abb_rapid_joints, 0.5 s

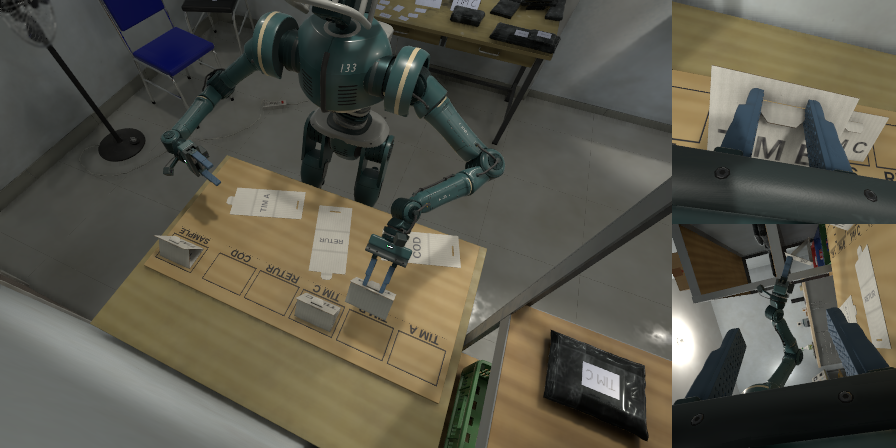R joints 3 50 -6 92 141 -69 0, 437 -253 217, 27 96 0, 0 0 -100, 70. L joints 20 61 -27 114 24 -48 48, 558 340 209, 87 -2 -49, -2 -100 1, 35. Torso joints 453. Base. Camera 896 394 1050, -47 -23 -85, -43 90 0
T_ROB_R: MoveAbsJ [3.0,50.4,-6.0,92.2,140.7,-68.6,-0.3], vmax, fine, tool0;
T_ROB_R: g_MoveTo 70.3;
T_ROB_L: MoveAbsJ [19.7,61.4,-27.4,113.9,23.7,-47.5,47.7], vmax, fine, tool0;
T_ROB_L: g_MoveTo 35.2;
Set_torso [453.4];
Set_base [0.0,0.0,0.0];

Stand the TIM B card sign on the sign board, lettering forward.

T_ROB_R: MoveAbsJ [3.0,50.4,-6.1,92.2,140.7,-68.6,-0.3], vmax, fine, tool0;
T_ROB_L: MoveAbsJ [23.9,49.2,-32.5,91.7,19.5,-35.9,40.7], vmax, fine, tool0;
T_ROB_L: g_MoveTo 31.4;
